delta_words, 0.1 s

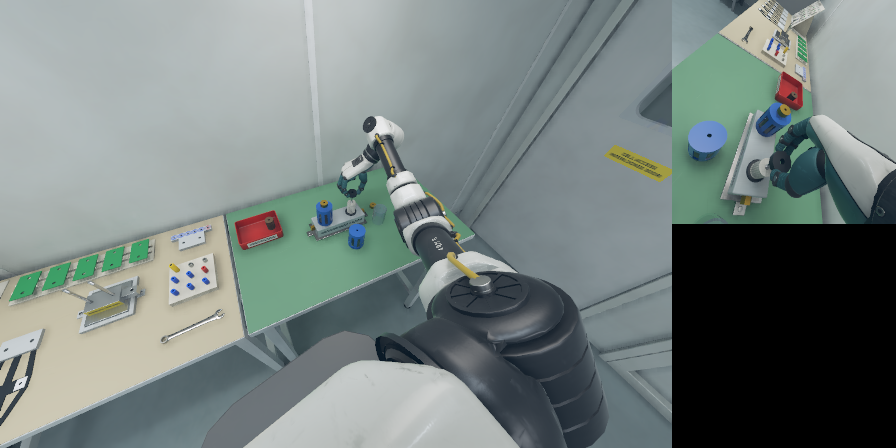R 58 544 601, 0 100 0, -99 0 -16, 25, tips 15 26 124, 24 65 125, 7 67 125, -10 43 57, -22 41 51. Base. Head -34 50. Camera 701, 0 77 64, 100 0 0

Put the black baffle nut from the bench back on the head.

R down 12 tipaway 0 close 15t501515496i499494498m500492497r500501499l501499501 B500500500
